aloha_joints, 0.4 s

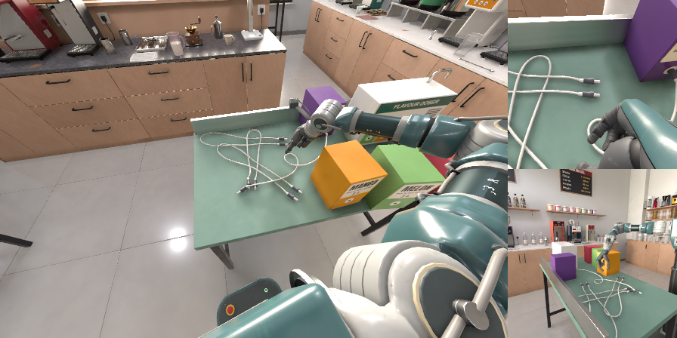R joints 100 81 -115 105 -105 52 -95, 509 -357 113, 3 50 -86, 68 -65 -35, 14, tips 15 27 125, 15 67 126, 6 44 74, -10 40 66, -21 39 59. Torso joints 757. Base. Camera 121 -36 611, 56 -24 -80, -40 -92 0
[1.740, 1.419, -2.009, 1.837, -1.837, 0.899, -1.665, 0.14, 0.015, 0.027, 0.125, 0.015, 0.067, 0.126, 0.006, 0.044, 0.074, -0.010, 0.040, 0.066, -0.021, 0.039, 0.059, 0.757, 0.000, 0.000, 0.000]

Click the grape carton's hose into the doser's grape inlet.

[1.773, 1.350, -2.096, 2.018, -1.873, 0.777, -1.870, 0.15, 0.015, 0.026, 0.125, 0.015, 0.068, 0.126, 0.007, 0.044, 0.073, -0.010, 0.040, 0.066, -0.021, 0.039, 0.058, 0.757, 0.000, 0.000, 0.000]
